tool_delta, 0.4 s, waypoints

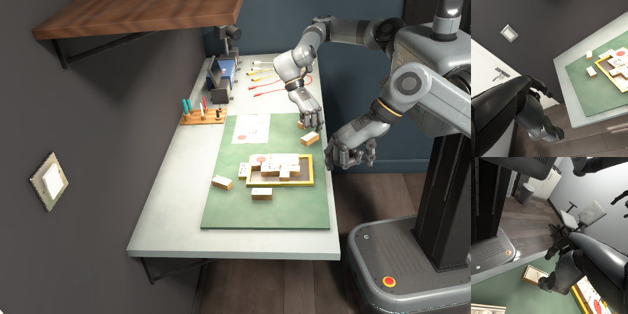R 167 746 1128, 0 100 0, 48 0 -88, 23, tips 17 19 123, 26 73 125, 6 44 75, -13 40 67. L 191 576 701, 1 100 0, 99 -1 12, 46, tips 17 -4 124, 27 -89 125, 6 -43 75, -13 -40 66. Camera 827, -7 60 80, 99 12 0

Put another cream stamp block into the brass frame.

R511492514499501504501t500500500i499500500m500500500r500500500 L499499501500500500501t500500500i499500500m500499499r500499499
